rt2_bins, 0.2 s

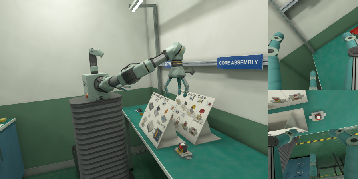R 326 -697 328, -6 -3 -100, -76 -64 7, 84, tips 0 -50 147, 43 25 146, -43 25 147. L 448 315 271, 94 -33 -7, -33 -94 -5, 142, tips 0 82 147, 71 -41 147, -71 -41 147. Base. Camera -260 -1467 520, 39 91 -16, 91 -40 -9

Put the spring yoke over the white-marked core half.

0 135 172 129 135 117 123 104 128 128 128 128 128 128 128 128 128 128 128 128 128 128 128 0 128 128 128 128 128 128 128 128 128 128 128 128
